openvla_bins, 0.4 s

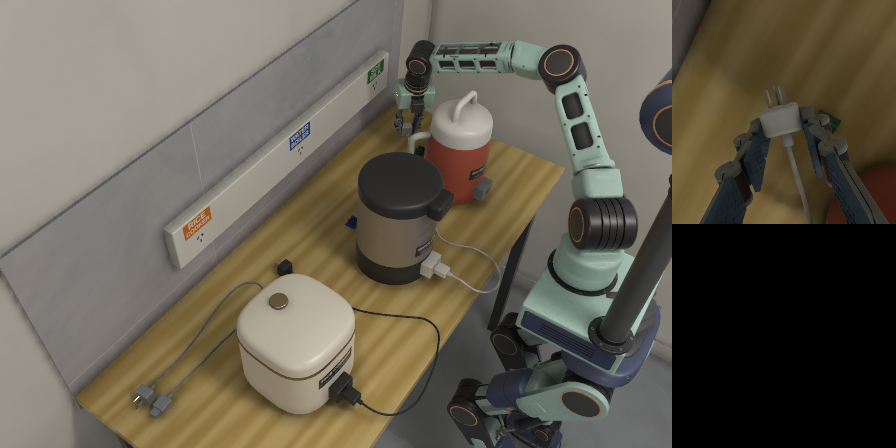R 203 -274 1898, -4 50 86, 99 -10 11, 32. Base. Camera 1273, 1 -69 -73

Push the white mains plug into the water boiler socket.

87 141 80 128 103 100 0 128 128 128
